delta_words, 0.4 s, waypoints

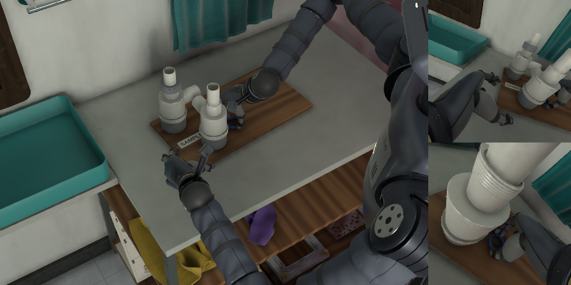R 36 1136 1129, 0 100 0, -69 0 72, 36, tips 15 18 124, 24 68 126, 6 69 125, -10 40 62, -22 39 56. L -66 1097 945, 36 57 74, 90 0 -44, 86, tips 15 4 124, 24 -97 125, 6 -97 125, -10 -40 66, -22 -39 60. Base. Camera 1165, -1 74 68, 100 1 0

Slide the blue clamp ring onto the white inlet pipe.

R left 1 up 150 near 1 ccw 15 close 15t501505500i500499500m500499499r500500501l501500499 L right 0 open 1t500501500m500500500r500500500l500500500 B500500500
